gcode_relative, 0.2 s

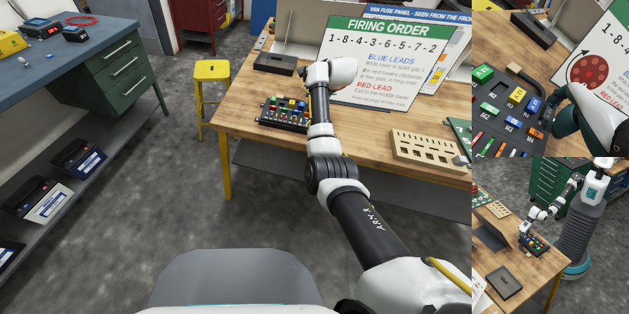R 698 -317 56, -1 4 -100, 95 -31 -2, 22, tips 15 27 124, 24 63 125, 6 64 124, -10 43 56, -22 42 51. Base. Camera 99 -3 531, 59 -1 -81, -1 -100 0

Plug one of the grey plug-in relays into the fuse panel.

G91 G1 X1.6 Y-0.2 Z8.4 A0.0 B0.0 C0.0 S6.9
